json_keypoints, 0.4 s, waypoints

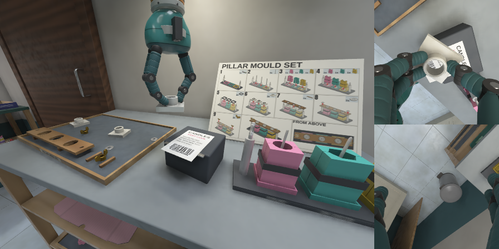R 331 -335 317, 0 0 -100, 42 91 0, 126, tips 0 -75 146, 12 74 147, -12 74 147. L 373 270 175, -1 0 -100, 94 -33 -1, 23, tips 0 20 145, 12 -20 146, -12 -20 146. Base. Head 40 22. Camera 179 60 222, 71 60 -37, 64 -76 0
{"right": {"points": [330.9, -335.3, 436.6, 300.2, -401.6, 316.6, 361.7, -269.1, 316.6], "thumb": [0.0, -74.9, 145.6], "index": [11.5, 73.6, 146.7], "middle": [-11.5, 73.6, 146.7]}, "left": {"points": [374.1, 269.5, 295.1, 393.6, 262.5, 174.9, 353.0, 276.8, 175.2], "thumb": [0.0, 20.3, 144.9], "index": [11.5, -19.6, 146.4], "middle": [-11.5, -20.2, 146.5]}, "base": [0.0, 0.0, 0.000], "head": [0.700, 0.382]}

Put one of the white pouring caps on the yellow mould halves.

{"right": {"points": [331.7, -336.3, 435.7, 301.2, -401.9, 315.3, 362.3, -269.2, 316.2]}, "left": {"points": [414.1, 159.7, 305.1, 426.7, 153.6, 185.0, 400.4, 165.9, 185.1], "thumb": [0.0, 11.7, 142.0], "index": [11.5, -12.9, 144.5], "middle": [-11.5, -13.5, 144.7]}, "base": [0.0, -0.1, 0.000]}
